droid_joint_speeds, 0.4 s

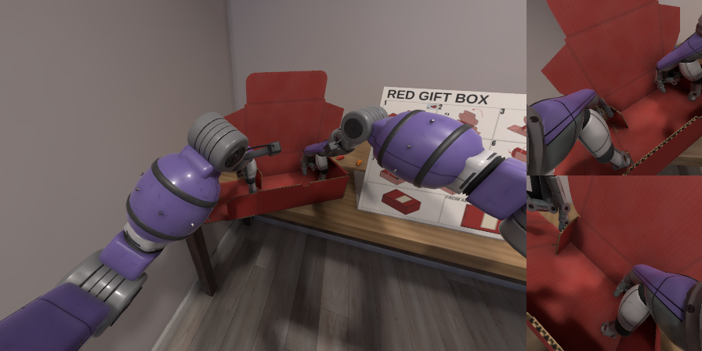R joints 119 28 -78 67 78 -58 5, 703 -89 18, 1 1 -100, 83 55 1, 34, tips 15 13 124, 15 80 126, 6 43 74, -10 40 66. L joints 85 17 -33 109 17 -101 53, 614 74 55, 17 -18 -97, -97 -20 -14, 50, tips 15 -2 124, 15 -91 125, 6 -44 74, -10 -40 66. Torso joints 270. Base. Head 6 34. Camera 213 9 350, 82 8 -56, 10 -100 0

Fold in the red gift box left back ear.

[0.00, 0.00, 0.00, 0.00, 0.00, 0.00, 0.00, 0.66, 0.001, 0.002, 0.002, 0.000, 0.003, -0.003, 0.000, 0.000, 0.000, 0.000, 0.000, 0.000, 0.22, -0.13, -0.34, -0.44, -0.27, 0.28, -0.25, 0.48, 0.000, 0.000, 0.000, 0.000, 0.000, 0.002, 0.000, 0.000, 0.000, 0.000, 0.000, 0.000, 0.000, 0.000, 0.000, 0.000, 0.00, 0.00]
